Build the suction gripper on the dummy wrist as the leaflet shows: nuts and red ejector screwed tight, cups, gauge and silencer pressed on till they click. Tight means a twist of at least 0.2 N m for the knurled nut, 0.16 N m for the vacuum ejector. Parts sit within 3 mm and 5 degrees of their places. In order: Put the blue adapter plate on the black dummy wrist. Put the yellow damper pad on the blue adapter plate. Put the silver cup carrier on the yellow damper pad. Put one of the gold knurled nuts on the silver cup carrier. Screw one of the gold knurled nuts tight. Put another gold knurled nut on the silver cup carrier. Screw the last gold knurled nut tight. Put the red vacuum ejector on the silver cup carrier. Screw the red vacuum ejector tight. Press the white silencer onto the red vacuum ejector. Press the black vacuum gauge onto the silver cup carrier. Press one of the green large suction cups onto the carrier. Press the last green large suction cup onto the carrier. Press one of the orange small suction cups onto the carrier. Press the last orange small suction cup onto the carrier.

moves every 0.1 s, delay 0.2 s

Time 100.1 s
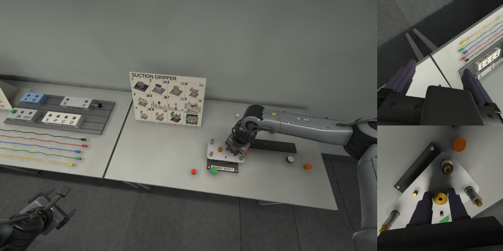C561 R553688316500600499581500442033e611585286 L383654259468588535437453562094e359571180

R500500500500444500500e498491503
R500500500500445500500
R500500501500445500500
R501500500500444500500e496491504
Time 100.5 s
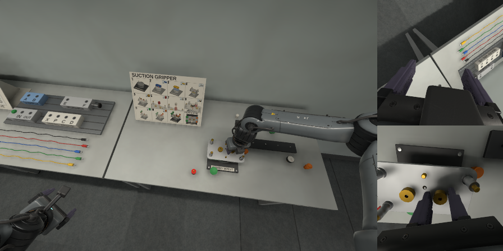C561 R553688316500600500595500532033e609581288 L383655259468588535437453562094e359571180

R501500500500444501500
R500500501500445501500
R500500500500444500500
R500500500500444500500e494488505
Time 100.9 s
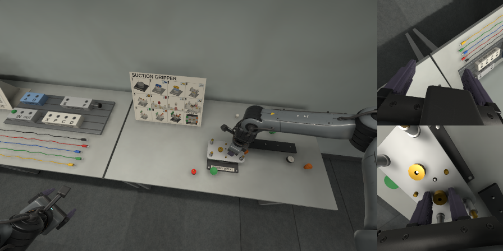C561 R554688316500600500539500592033e608578289 L383654259468588535437453562094e359571180

R500500501500445500500
R500499501500449500467
R500499500500468500500
R500500500500489500500
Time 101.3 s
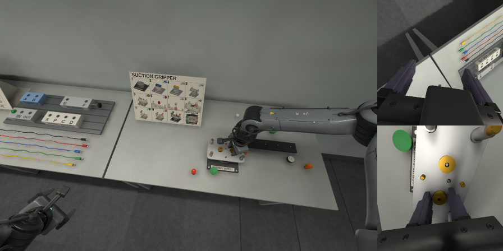C561 R554688316500600500459500591033e606573291 L383654259468588535437453562094e359571180

hold
hold
hold
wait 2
R500500500500523500500
